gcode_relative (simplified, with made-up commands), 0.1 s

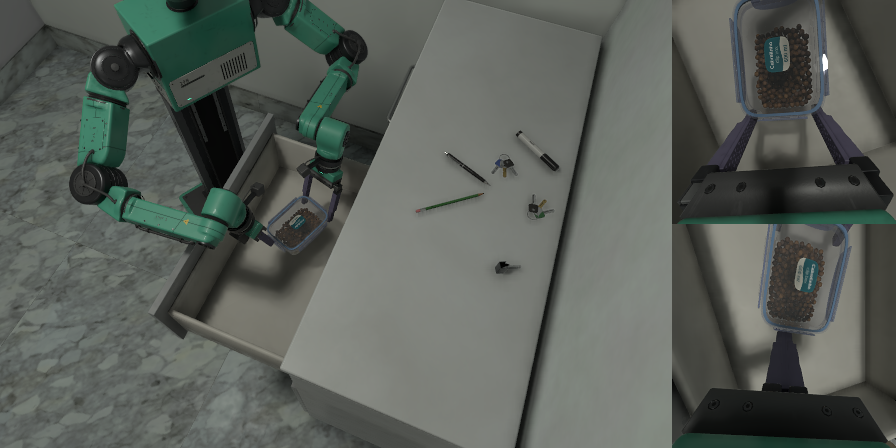R 471 -110 127, 12 30 -95, 95 25 20, 0. L 458 52 103, 18 -38 -91, -98 -19 -11, 80. Camera 968 -284 1208, -36 28 -89, 61 79 0

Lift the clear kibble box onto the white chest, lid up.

T1 G91 G1 X0.4 Y5.7 Z19.4 A-0.1 B-1.8 C-0.3 S0.0
T2 G91 G1 X0.0 Y5.7 Z18.8 A-0.5 B-0.3 C-0.5 S80.0
